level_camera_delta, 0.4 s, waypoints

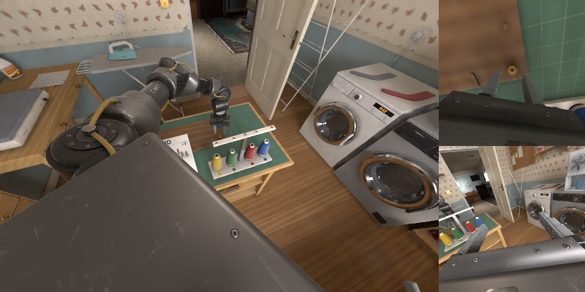R 482 444 -82, 26 7 96, 97 0 -26, 110. L 3 679 600, 0 100 0, 100 0 -9, 45. Base. Head 43 54. Camera 1548, 0 81 59, 100 0 0

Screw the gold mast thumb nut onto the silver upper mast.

L500545498500500500500 B500500500 E499500
